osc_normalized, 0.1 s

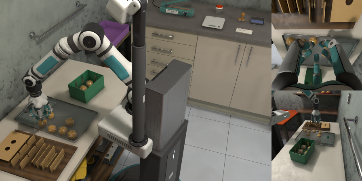R 527 264 147, 0 0 -100, 78 -63 0, 32, tips 0 -24 147, 23 -8 147, 14 19 147, -14 19 146, -23 -8 146. Base. Camera -548 920 1223, 45 -65 -62, -82 -57 0

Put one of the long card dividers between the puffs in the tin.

[-0.009, 0.089, 0.002, -0.006, -0.001, 0.108, 0.60, 0.000, 0.000, 0.000, 0.000, 0.000, 0.000, 0.000, 0.000, 0.000, 0.000, 0.000, 0.000, 0.000, 0.000, 0.000, 0.000, 0.000, 0.000]
